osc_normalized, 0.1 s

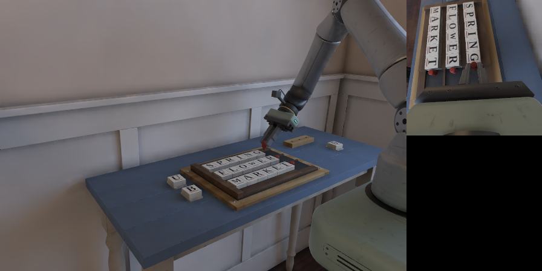R 532 -110 865, 1 69 -72, 100 -2 0, 14. Base. Camera -154 639 1212, 78 -55 -31, -57 -82 1

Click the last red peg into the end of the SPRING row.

[0.001, 0.003, -0.029, 0.008, 0.006, 0.010, 1.00, 0.000, 0.000, 0.000]
